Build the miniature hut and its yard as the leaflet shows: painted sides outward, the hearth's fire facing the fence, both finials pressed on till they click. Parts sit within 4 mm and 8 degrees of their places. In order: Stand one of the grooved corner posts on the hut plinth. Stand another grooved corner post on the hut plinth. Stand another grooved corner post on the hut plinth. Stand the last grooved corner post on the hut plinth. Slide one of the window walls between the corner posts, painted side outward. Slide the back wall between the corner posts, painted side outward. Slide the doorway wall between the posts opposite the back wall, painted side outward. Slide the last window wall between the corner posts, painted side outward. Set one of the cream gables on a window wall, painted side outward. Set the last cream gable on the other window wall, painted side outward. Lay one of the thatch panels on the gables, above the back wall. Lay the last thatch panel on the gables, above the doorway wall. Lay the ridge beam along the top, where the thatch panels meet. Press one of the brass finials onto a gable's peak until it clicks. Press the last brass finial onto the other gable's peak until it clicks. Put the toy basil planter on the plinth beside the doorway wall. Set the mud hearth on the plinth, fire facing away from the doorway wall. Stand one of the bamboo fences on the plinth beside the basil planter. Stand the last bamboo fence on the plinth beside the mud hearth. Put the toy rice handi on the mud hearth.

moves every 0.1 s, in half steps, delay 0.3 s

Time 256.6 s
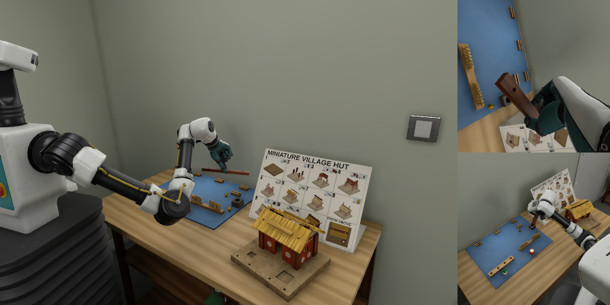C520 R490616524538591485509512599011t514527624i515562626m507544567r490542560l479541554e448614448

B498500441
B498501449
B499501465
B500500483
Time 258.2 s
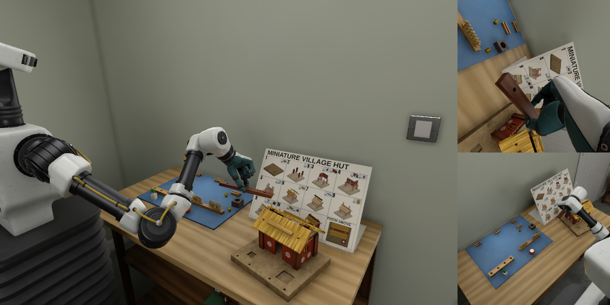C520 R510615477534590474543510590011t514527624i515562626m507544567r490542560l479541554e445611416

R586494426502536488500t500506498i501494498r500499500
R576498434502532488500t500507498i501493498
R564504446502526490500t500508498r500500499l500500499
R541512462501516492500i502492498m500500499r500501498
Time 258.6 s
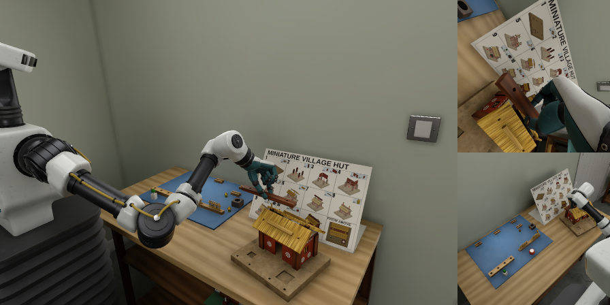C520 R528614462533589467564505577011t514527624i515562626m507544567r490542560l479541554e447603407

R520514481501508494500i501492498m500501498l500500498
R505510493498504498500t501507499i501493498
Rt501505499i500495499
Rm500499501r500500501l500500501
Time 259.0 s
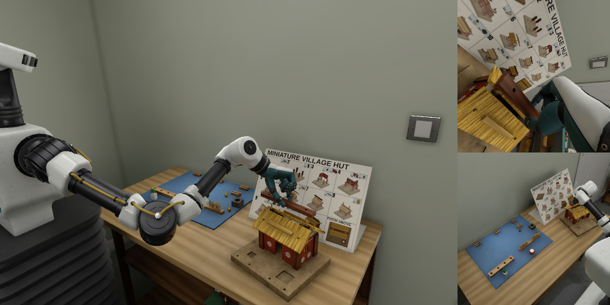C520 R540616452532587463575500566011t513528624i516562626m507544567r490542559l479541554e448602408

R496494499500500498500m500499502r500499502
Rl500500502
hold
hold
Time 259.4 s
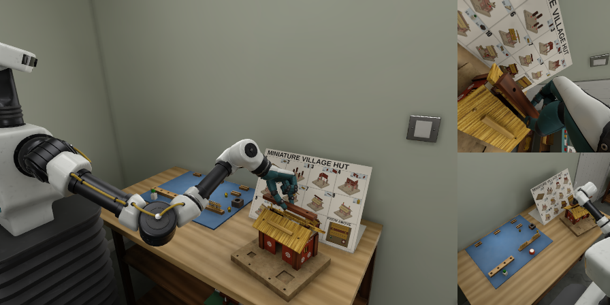C520 R541617451532587462576500565011t514528624i515563626m507544566r490542559l478541553e448603409

R498506502
R500516502
R498514500
hold
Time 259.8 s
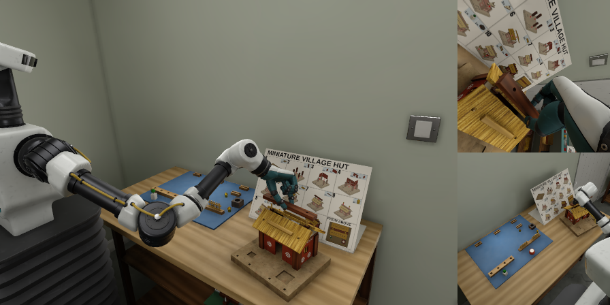C520 R541617451532587463576499565011t514528624i515563626m507544567r490541560l478541555e448603408

hold
hold
hold
hold
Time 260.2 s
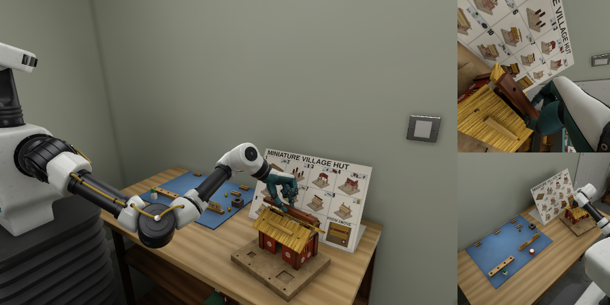C520 R541619451532587463576499565011t514528624i515563626m507544567r490541560l478541555e447604408

R498496500
R498496500502498500500
R498500500
R498504500
R496506501
R496508501
R496506499
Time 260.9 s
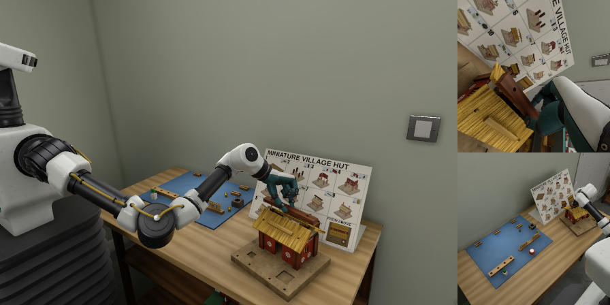C520 R541620451532587464576499565011t514528624i515563626m507544567r490541560l478541555e447603407

R498508500
R498508500
R498508500
R496508499
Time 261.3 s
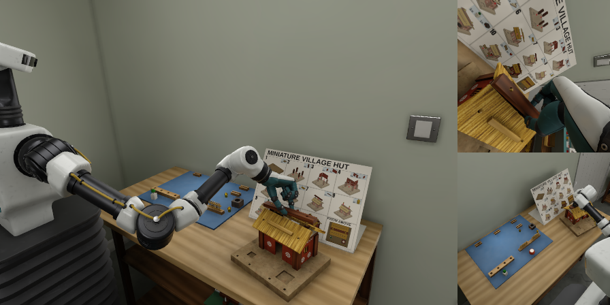C520 R541622451532587464576499565011t514528624i515563626m507544567r490541560l478541555e447604407

R496508499
R496506499
hold
hold
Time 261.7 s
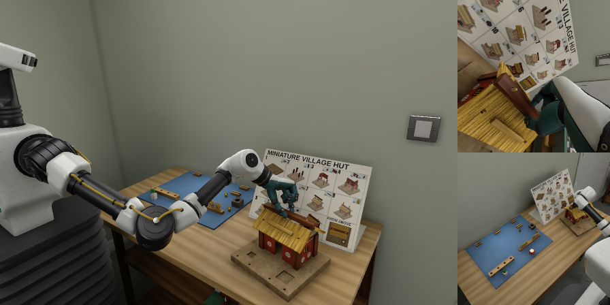C520 R541625451532587464576499565011t514528624i515563626m507544567r490541560l478541555e446605407

R498496500
hold
hold
hold
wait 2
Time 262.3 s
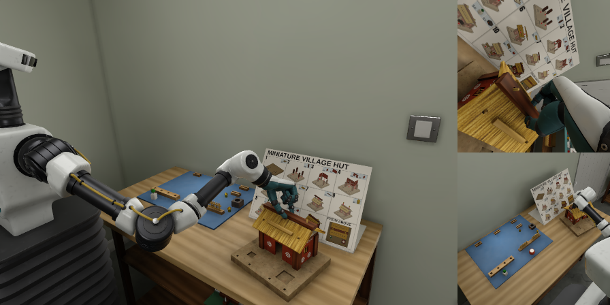C520 R541625451532587464576499565011t514527624i515563626m507544567r490541560l478541555e446606407

Rt501503499i501497499
Rt500501500i500499500
Rt500498500i500502500
Rt500496500i499504500
Rt500491500i499511499m500500501r500500501l500500501
Rt501493500i500509499m500499503r500499503l500500502
Rt501498500m499500505r500498503
Ri500501500m499500505r500499503l500500502
Rr500500502
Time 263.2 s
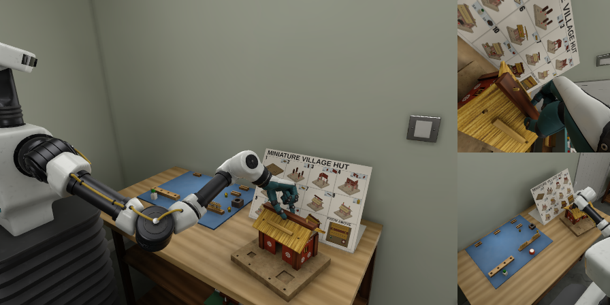C520 R541625451532587464576499565018t514523624i515567626m507544567r490541560l478541555e446606407

Ri500499500m500500502r500500502l500500501
Rr500500502l501498502
Rm500500501
Rl500499501
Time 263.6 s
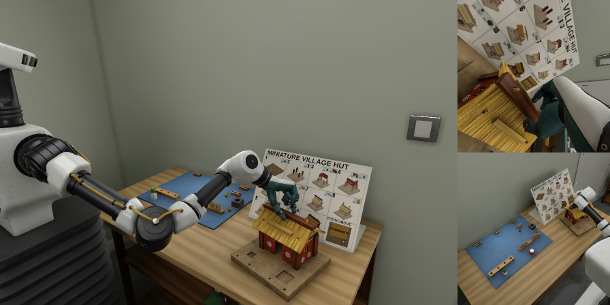C520 R541625451532587464576499565022t515521624i515573625m506543573r490540565l478541558e446606407

R496494499l500500501
R496478499
R496460501
R487446514502496500500
R474444530503492505500
R458454556506484511500
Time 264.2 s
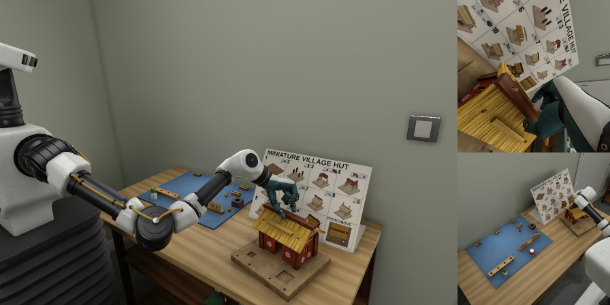C520 R541623451532587464576499565022t515521624i515573625m506543574r490540566l478539560e446605407

R444472578507476516500
R433490592509472518500
R431504596509472518500
R433516596509472518500
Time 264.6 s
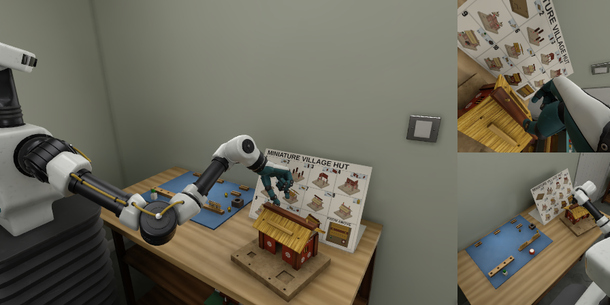C520 R536614459531590469570501571022t515521624i515573625m506543574r490540566l478539560e448603410

R433524594509472518500
R433530592509472520500
R436534590509472518500
R436540588509474518500
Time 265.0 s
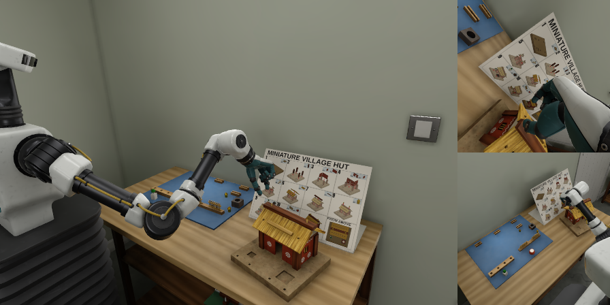C520 R522617479525595480555503584022t515521624i515573625m506543574r490540566l478539560e447608420

R438542587509474518500
R438548587509474518500
R441554585509474516500
R442562579509476516500
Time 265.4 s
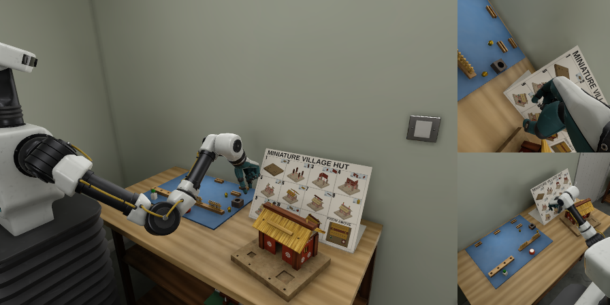C520 R510625497516598489538504592022t515521624i515573625m506543574r490540566l478539560e444614433

R447566574508478514500
R455572561506482511500
R465570547505486509500
R479560525503492505500
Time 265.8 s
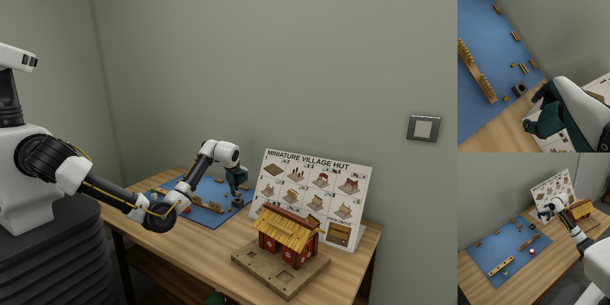C520 R498637514505600497521502598022t515521624i515573625m506543574r490540566l478539560e438620444

R490542510
R496522501
R496506499502500500500
hold
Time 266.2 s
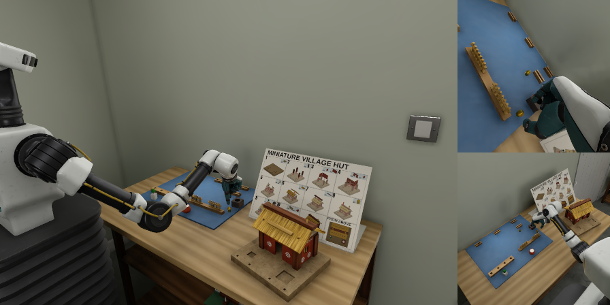C520 R492650523500600500512500599022t515521624i515573625m506543574r490540566l478539560e432623451

R498496500500500500500
hold
hold
R498514500t500504500i500496500
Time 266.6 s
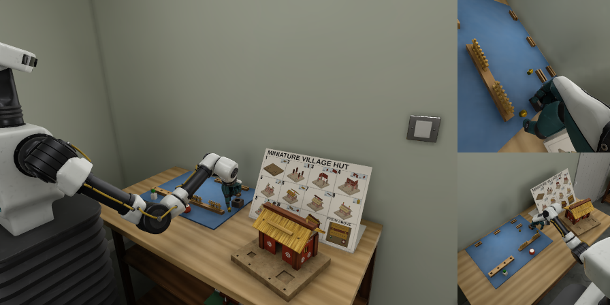C520 R492652523500600501512499599022t515521624i515573625m506543574r490540566l478539560e431624450

R498532500500498500500
R498540500i500496500
R498532500t500503500i500497500l500500499
R496518499t500499500i500501500l501500500
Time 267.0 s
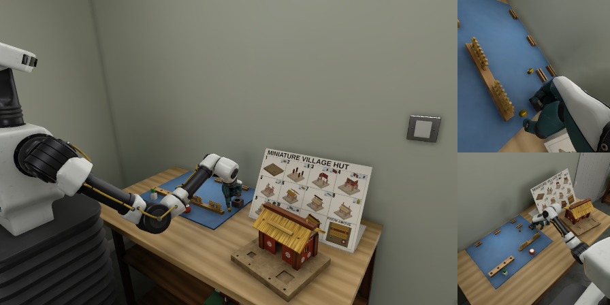C520 R492654523500600500512500599020t515523624i515571625m506543574r490540566l478539560e431624450

R496506499t500503499i500496499r500501499l500500499
Rt500499500i499500500r500501500l501500500
Rt500504499i500495499m500500499r500500499l500500499
Rt501506499i501495499m500500497r500500497l500500497
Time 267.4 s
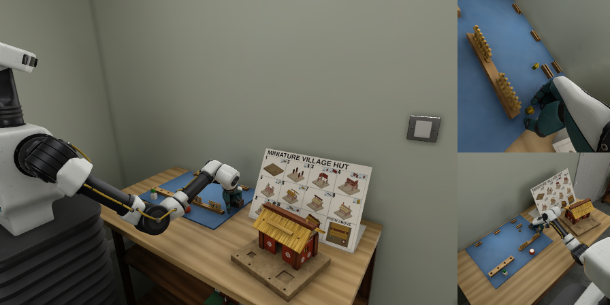C520 R492661523500600500511500599016t515525624i515569625m506543574r490540566l479539559e430625450

Rt500503501i500497501m500500501r500500501l500500501
Rt500501501
Rt499501501i499499501l500500502
Rt500504500i500494500
Ri501493500
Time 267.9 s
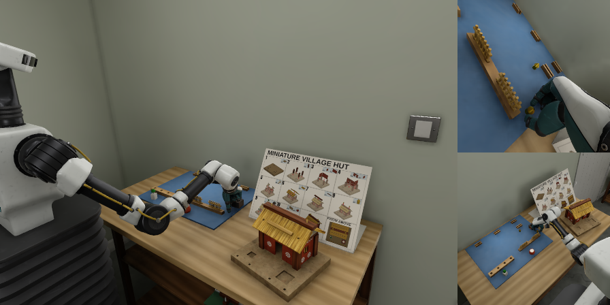C520 R492661523500600500511500599008t515530623i516564625m506543572r490540564l479539558e430625450

Rt500504500i501494500
Rt500502500i500497499
Rt501507498i501492497m500500498r500500498l500500499
Rt501513496i502487495m500500497r500500497l501500497
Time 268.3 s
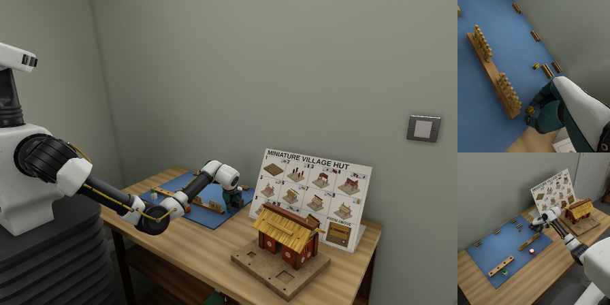C520 R492661523500600500511500599005t515532624i515561626m506543574r490540566l479539560e430625450

Rt501515495i502486495
Rt501515495i502486495m500500497r500500497
Rm500500497r500500497l501500497
Rm500500497
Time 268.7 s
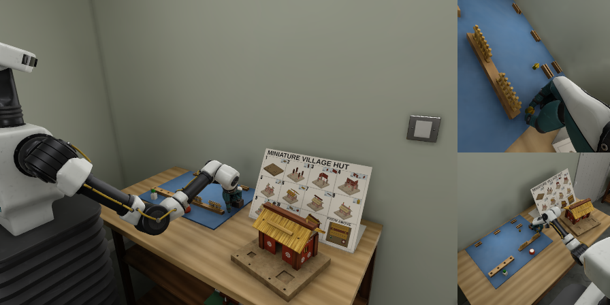C520 R492661523500600500511500599003t515533624i516559625m506543573r490540565l479539559e430625450

Rm500500497r500500497
Rm500500497r499500497l500500498
R498492500
R498478498t502513496m500500497r500501497l500501498
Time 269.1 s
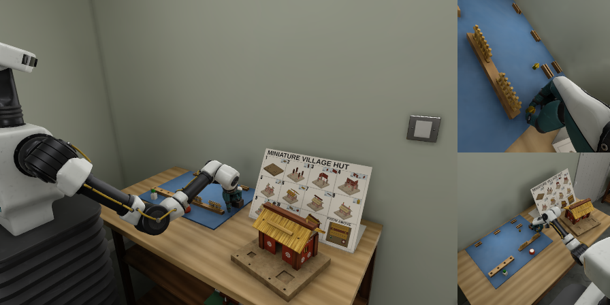C520 R492661523500600500511500599001t515535624i516558625m506544569r491540561l480539555e430625450

R503462492
R516446478498502500500
R531434463498504500500m500501498r499501499l500501499
R544428447498506500500
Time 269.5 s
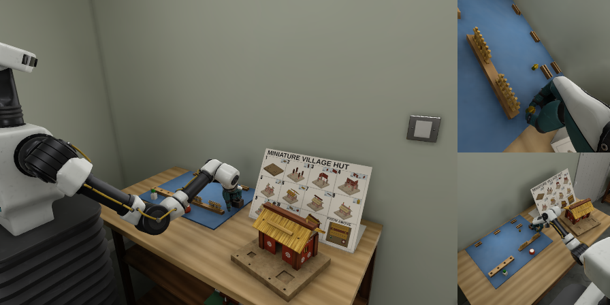C520 R492658523500600500511500599001t515535624i516558625m506544566r490540558l479540553e430625450

R552428434498506500500
R555430428498508500500m500500499r500501499l500501499
R556430424500508502500
R552432422500508502500
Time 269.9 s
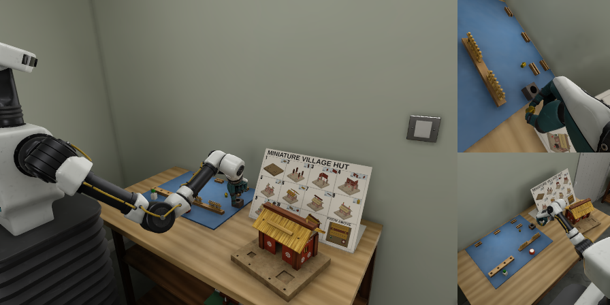C520 R499646515500600499514501599002t515534624i516558625m506545564r490541557l479541551e436621446

R550434421500508500500
R549436419500508500500
R549434417500508500500
R547434417500508500500
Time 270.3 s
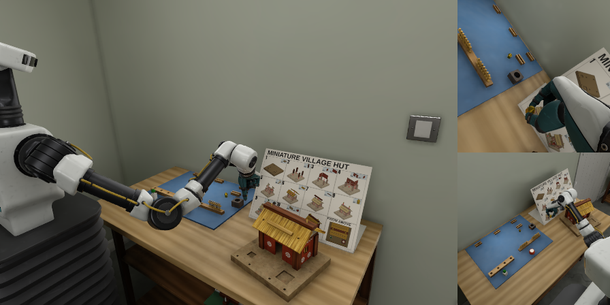C520 R511634499499600499520501598002t515534624i516558625m507545563r490542556l478542551e445612436

R545438415500510500500
R541442414500510498500
R537448415500508498500
R531462426502508498500
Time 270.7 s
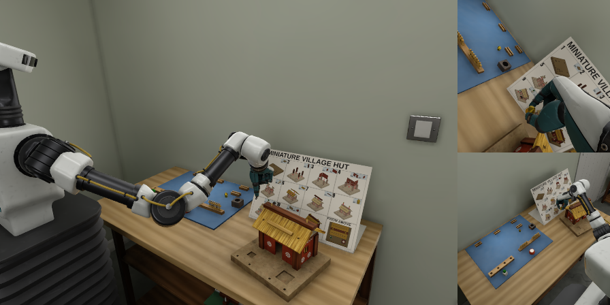C520 R521621483499600499525501597002t515534624i516558625m507545563r490542556l478542551e451602426

R522480441
R510502463500504500500
R503514482
R499514496
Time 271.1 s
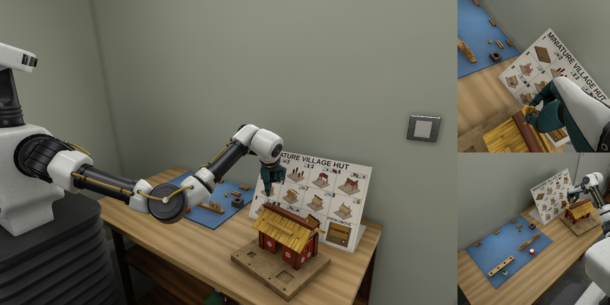C520 R529613467500600500531500595002t515534624i516558625m507545563r490542556l478542551e454593416

hold
R496496499
hold
hold
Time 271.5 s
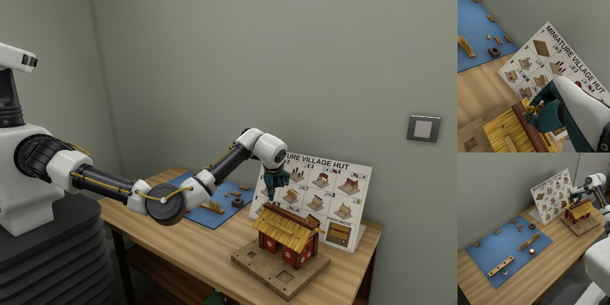C520 R530616464499600500532500595002t515534624i516558625m507545563r490542556l478542551e454592413

hold
hold
R494496501
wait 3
R496502497504500499500
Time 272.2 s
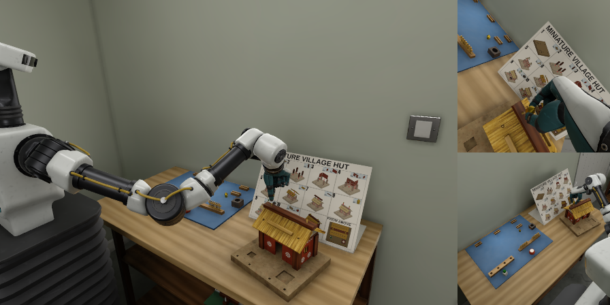C520 R530616464500600500532500595002t515534624i516558625m507545563r490542556l478542551e454592413

R497508495509500497500
R495512493509500497500
R495510495507500497500
hold
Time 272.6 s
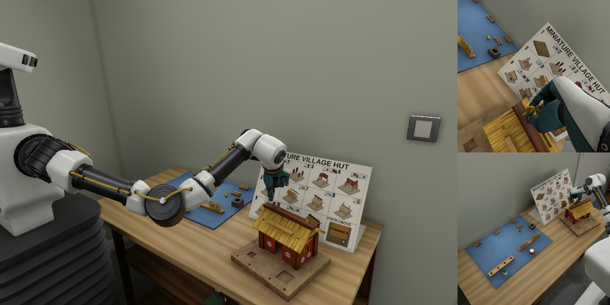C520 R530616464500600501532499595002t515534624i516558625m507545563r490542556l478542551e454592412

hold
hold
hold
R498496500t503514495i502488496r500501500
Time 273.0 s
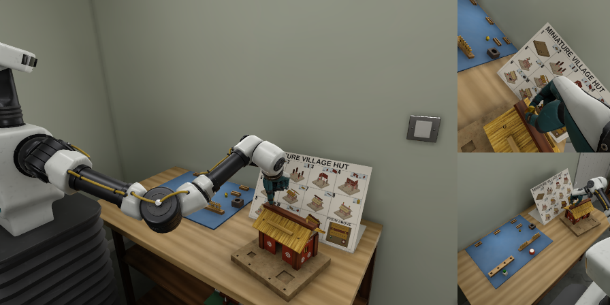C520 R530619463502600505532495595002t515534624i516558625m507545563r490542556l478542551e452592407

R498498500
R498500502
R496504501
R496506499t501512496
R496506499
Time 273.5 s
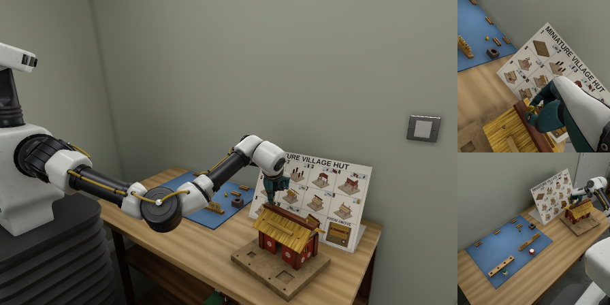C520 R530619463502600505532495595001t516535624i516558625m507545563r490543556l478542551e453592407

R496506499
R496506499
R496504499
hold
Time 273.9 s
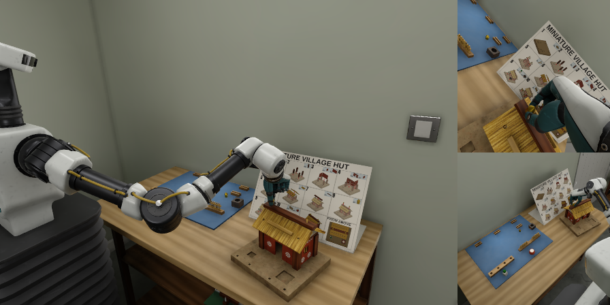C520 R530621464502600505532495595001t517535624i516558625m507545563r490543556l478542551e452592407

hold
R496500499
R496504499
R496506499
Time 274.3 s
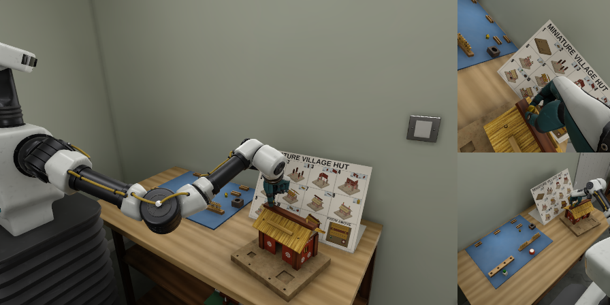C520 R530622463502600505532495595001t517535623i516558625m507545563r490543556l478542551e452593407

hold
R496506499
hold
R496502501
